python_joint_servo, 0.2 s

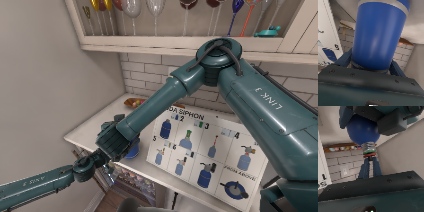R joints 113 0 -116 112 -133 84 -56, 481 45 214, 87 0 -50, 1 100 2, 11. L joints 57 49 -92 114 -34 -25 98, 490 38 106, 69 -69 -21, 71 70 1, 90. Torso joints 495. Base. Camera 115 -21 528, 81 -19 -56, -23 -97 0
right.servo_j([1.977, -0.002, -2.025, 1.957, -2.329, 1.473, -0.970])
right.gripper.move(0.011)
left.servo_j([0.998, 0.847, -1.609, 1.997, -0.587, -0.429, 1.702])
left.gripper.move(0.090)
torso.move(0.495)
base.move(0.000, 0.000, 0.000)

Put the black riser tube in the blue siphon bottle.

right.servo_j([1.968, -0.005, -2.036, 1.953, -2.335, 1.473, -0.966])
right.gripper.move(0.000)
left.servo_j([0.998, 0.848, -1.608, 1.996, -0.587, -0.427, 1.705])
left.gripper.move(0.075)
